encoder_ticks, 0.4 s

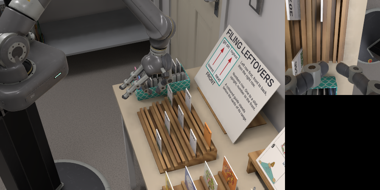R joints -83 50 -50 109 30 62 122, 410 339 951, -8 -8 -99, -65 -75 12, 12, tips 0 -19 175, 30 124 158, 0 16 178, -30 120 161. Torso joints 858. Base. Camera 1039 -619 1946, -43 61 -67, 84 54 -5
1103,2619,1478,3283,2393,2754,3440,12,0,-19,175,30,124,158,0,16,178,-30,120,161,858,0,0,2048

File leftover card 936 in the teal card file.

1226,2619,1484,3293,2396,2724,3330,12,0,-19,175,30,124,157,0,16,178,-30,124,157,858,0,0,2048
